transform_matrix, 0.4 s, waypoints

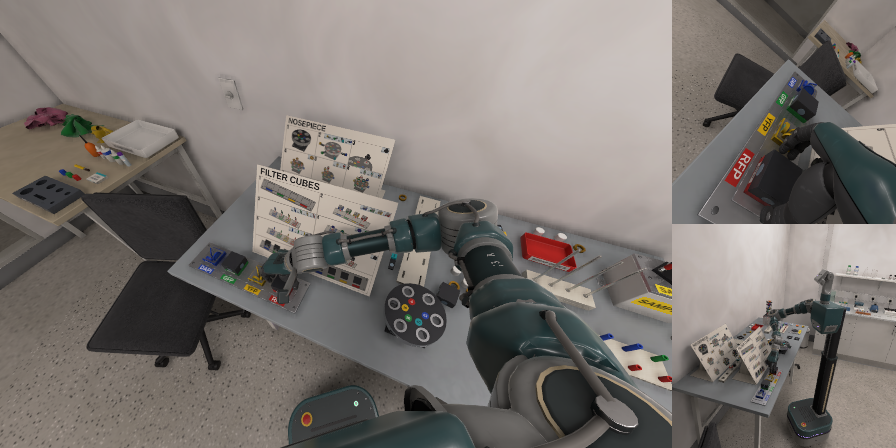R 450 61 48, 0 0 -100, 58 81 0, 66, tips 15 6 125, 23 87 125, 6 87 126, -10 40 63, -22 40 55. Base. Head -14 51. Camera 128 -21 682, 61 -15 -78, -24 -97 0
matrix: -0.814 0.581 0.002 0.450 0.581 0.814 -0.004 0.061 -0.004 -0.002 -1.000 0.048; gripper: 0.066; thumb: 0.015 0.006 0.125; index: 0.023 0.087 0.125; middle: 0.006 0.087 0.126; ring: -0.010 0.040 0.063; little: -0.022 0.040 0.055
base: 0.000 0.000 0.000
head: -0.244 0.890

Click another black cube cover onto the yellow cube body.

matrix: -0.828 0.560 0.027 0.438 0.559 0.829 -0.023 0.028 -0.035 -0.004 -0.999 0.206; index: 0.023 0.088 0.125; ring: -0.010 0.040 0.066; little: -0.021 0.039 0.059
